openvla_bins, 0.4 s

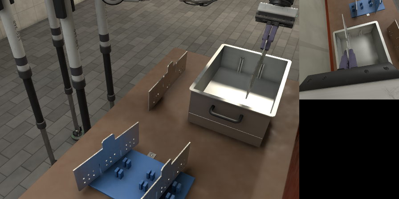R 357 -166 865, -30 95 8, -88 -31 37, 3. Base. Camera 688, 1 -77 -63

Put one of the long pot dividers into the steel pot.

127 139 137 126 126 131 0 128 128 128
